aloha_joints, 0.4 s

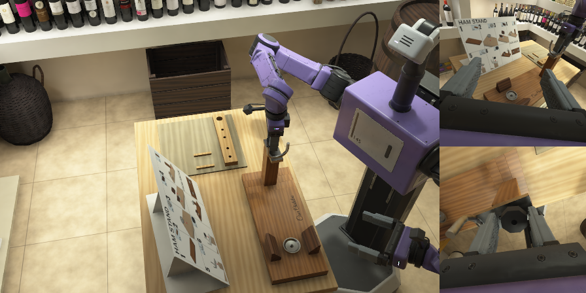R joints 122 57 84 118 -21 -125 -40, 400 -194 236, -1 0 -100, -56 -83 0, 48. L joints 150 90 47 112 -6 -59 137, 488 250 342, 39 -90 -19, -92 -40 1, 94. Torso joints 723. Camera 1109 550 1311, -38 -56 -73, -82 57 -1
[2.615, 1.564, 0.820, 1.951, -0.104, -1.035, 2.395, 1.00, 2.130, 0.993, 1.466, 2.062, -0.361, -2.175, -0.696, 0.51, 0.723]

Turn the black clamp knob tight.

[2.614, 1.566, 0.820, 1.951, -0.104, -1.035, 2.393, 1.00, 1.901, 0.991, 1.714, 2.063, -0.325, -2.345, -1.648, 0.51, 0.724]
